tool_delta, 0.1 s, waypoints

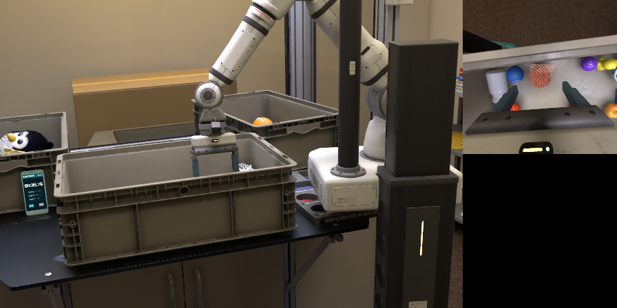R -60 471 1364, 4 99 -16, -97 0 -24, 92. Base. Camera 626, -1 28 96, 100 5 0

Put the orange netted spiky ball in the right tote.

R500500500500500501500 B500500500
